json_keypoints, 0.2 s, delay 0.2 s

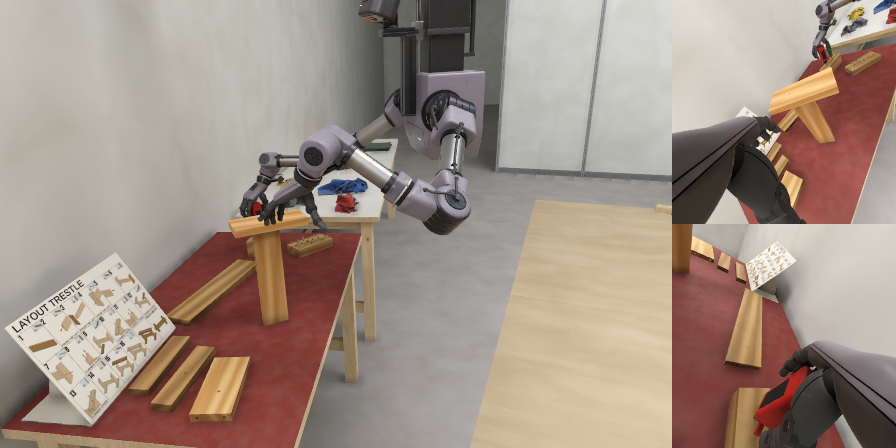R 651 -416 171, -1 0 -100, 82 57 -1, 72, tips 15 3 124, 24 90 126, 5 90 125, -15 90 122, -37 90 109. L 489 405 402, -4 4 -100, -71 70 5, 96, tips 15 31 111, 28 -125 111, 5 -126 112, -18 -126 109, -44 -119 89. Base. Camera 504 1496 801, -9 -94 -34, -99 12 -6
{"right": {"points": [652.1, -415.6, 291.3, 613.5, -441.4, 171.6, 689.0, -389.7, 171.1], "thumb": [15.2, 3.5, 124.1], "index": [24.4, 90.0, 125.7], "middle": [5.0, 89.9, 125.3], "ring": [-14.7, 90.3, 121.7], "little": [-37.0, 89.6, 108.9]}, "left": {"points": [493.7, 400.7, 521.9, 447.9, 445.7, 405.1, 530.8, 364.8, 399.0], "thumb": [14.9, 31.2, 110.8], "index": [28.2, -125.2, 111.1], "middle": [5.0, -126.2, 112.2], "ring": [-18.2, -125.9, 108.8], "little": [-43.6, -119.0, 89.3]}, "base": [0.0, 0.0, 0.000]}

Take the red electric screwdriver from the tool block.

{"right": {"points": [651.6, -415.0, 281.6, 613.6, -441.0, 161.9, 688.5, -389.8, 161.4], "thumb": [15.3, 4.1, 124.7], "index": [24.5, 89.4, 125.6], "middle": [5.0, 89.6, 125.3], "ring": [-14.8, 89.2, 121.7], "little": [-36.8, 89.7, 109.0]}, "left": {"thumb": [15.0, 31.8, 110.2], "index": [28.4, -125.3, 111.1], "ring": [-18.4, -125.2, 108.1], "little": [-43.6, -119.2, 89.6]}, "base": [0.0, 0.1, 0.000]}
